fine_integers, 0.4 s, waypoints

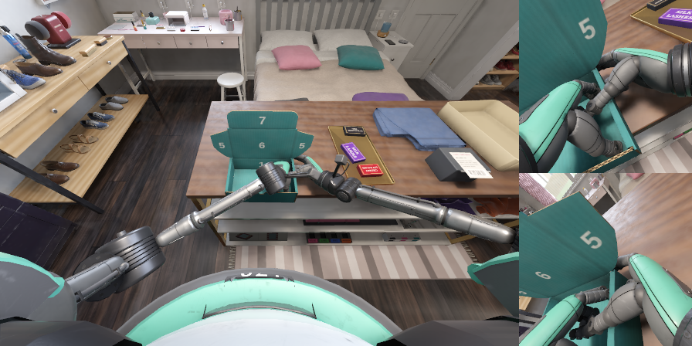R 481 -92 877, 12 96 -24, 97 -17 -18, 96, tips 18 -13 123, 24 106 124, 7 107 125, -10 39 65, -22 39 60. L 427 -98 845, -1 -25 -97, -100 6 0, 71, tips 15 -4 125, 23 -91 125, 6 -90 126, -10 -40 66, -21 -39 60. Base. Head 0 52. Camera 94 0 1374, 58 0 -81, 0 -100 0
48130,-9152,87743,-15752,-11446,-10439,9600,1798,-1282,12297,2387,10563,12398,650,10662,12545,-973,3935,6484,-2155,3861,5979,42709,-9805,84487,20152,-21468,2628,7132,1503,-382,12458,2328,-9075,12502,585,-8952,12557,-952,-4001,6586,-2114,-3871,5952,0,0,0,-12,8998

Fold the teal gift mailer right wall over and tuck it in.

47810,-8096,88993,-15481,-11344,-10555,9600,708,-991,12318,2393,10569,12396,654,10646,12547,-1059,4025,6973,-2045,3873,5962,42552,-10709,84774,19638,-21731,2775,7175,1542,-352,12457,3422,-9087,12485,590,-8952,12560,-953,-4000,6592,-2093,-3874,5963,-10,10,0,-9,8997
